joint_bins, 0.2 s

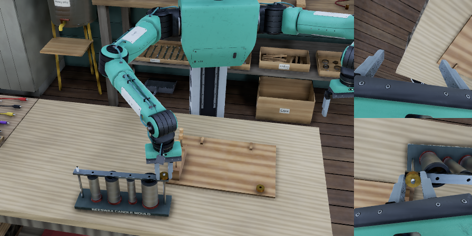R joints 94 29 -101 58 98 -83 26, 768 -274 935, 1 0 -100, 4 -100 0, 28. L joints 102 54 -92 91 97 -97 37, 623 356 1048, 0 0 -100, 0 -100 0, 110. Torso joints 599. Camera 1808 -307 1923, -81 6 -59, 8 100 -1

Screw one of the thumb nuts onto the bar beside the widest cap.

130 128 124 127 131 129 206 3 128 128 128 128 128 128 128 255 128
